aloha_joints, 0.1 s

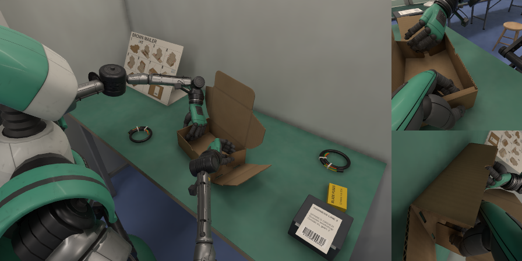R joints 42 45 -45 119 29 -48 -44, 570 -99 50, 82 -17 -55, 14 99 -10, 0, tips 15 41 123, 21 54 125, 2 51 125, -12 49 121, -28 50 109. L joints 96 23 -102 49 139 -92 -61, 515 115 36, -54 10 -83, 8 99 6, 4, tips 17 -38 122, 22 -56 124, 5 -57 123, -12 -58 120, -27 -62 109. Torso joints 187. Base. Camera 150 -533 668, 42 65 -63, 82 -57 -5
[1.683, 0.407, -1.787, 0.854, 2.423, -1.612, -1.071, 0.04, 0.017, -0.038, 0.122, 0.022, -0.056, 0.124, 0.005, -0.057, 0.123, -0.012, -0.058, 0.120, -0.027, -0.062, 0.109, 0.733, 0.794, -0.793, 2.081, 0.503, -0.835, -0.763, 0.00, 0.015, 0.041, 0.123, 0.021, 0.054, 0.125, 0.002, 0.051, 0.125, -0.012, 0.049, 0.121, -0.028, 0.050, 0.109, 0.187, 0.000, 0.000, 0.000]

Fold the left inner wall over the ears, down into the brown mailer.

[1.657, 0.378, -1.802, 0.794, 2.447, -1.639, -1.064, 0.00, 0.018, -0.064, 0.110, 0.020, -0.046, 0.119, 0.005, -0.055, 0.122, -0.012, -0.057, 0.120, -0.028, -0.061, 0.109, 0.738, 0.788, -0.796, 2.078, 0.506, -0.840, -0.765, 0.00, 0.015, 0.070, 0.108, 0.019, 0.035, 0.116, 0.005, 0.042, 0.120, -0.012, 0.047, 0.120, -0.028, 0.050, 0.109, 0.186, 0.000, 0.000, 0.000]
